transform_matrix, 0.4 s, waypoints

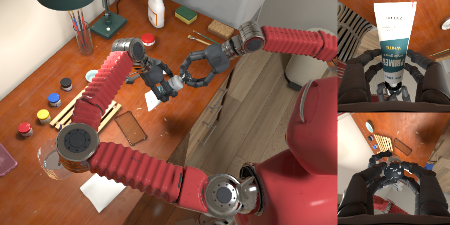R 497 195 261, 6 75 -66, -66 -46 -59, 29, tips 19 -22 146, 18 23 146, -18 22 146, -18 -21 146. L 501 258 206, -2 -54 -84, 100 -6 1, 53, tips 19 34 146, 18 -35 147, -18 -31 147, -18 31 147. Camera -187 454 1122, 53 -16 -83, -22 -97 4
right matrix: 0.747 -0.662 0.059 0.497 -0.469 -0.463 0.752 0.195 -0.471 -0.589 -0.656 0.261; gripper: 0.029; thumb: 0.019 -0.022 0.146; index: 0.018 0.023 0.146; middle: -0.018 0.022 0.146; ring: -0.018 -0.021 0.146
left matrix: 0.061 0.998 -0.024 0.501 0.839 -0.064 -0.541 0.258 -0.541 0.013 -0.841 0.206; gripper: 0.053; thumb: 0.019 0.034 0.146; index: 0.018 -0.035 0.147; middle: -0.018 -0.031 0.147; ring: -0.018 0.031 0.147

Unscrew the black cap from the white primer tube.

right matrix: 0.588 -0.806 0.070 0.503 -0.513 -0.305 0.803 0.179 -0.625 -0.508 -0.592 0.266; gripper: 0.014; thumb: 0.018 -0.015 0.145; index: 0.019 0.015 0.144; middle: -0.017 0.015 0.144; ring: -0.017 -0.014 0.144
left matrix: -0.057 0.998 -0.019 0.509 0.855 0.039 -0.517 0.261 -0.515 -0.045 -0.856 0.205; gripper: 0.038; thumb: 0.019 0.028 0.145; index: 0.018 -0.027 0.146; middle: -0.018 -0.024 0.145; ring: -0.018 0.024 0.145
